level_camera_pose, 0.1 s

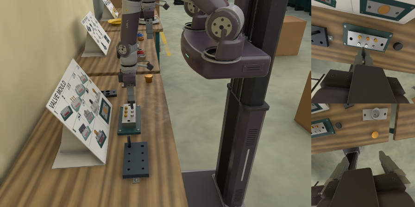R -38 341 1276, 0 100 0, -8 0 100, 94. L -115 527 944, 0 100 -1, -7 1 100, 11. Base. Camera 658, -1 51 86, 100 2 0
R490585569500600500492500600094 L471632486500600499493501600011 B500500500

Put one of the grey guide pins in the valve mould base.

L468634499500600500493500600000
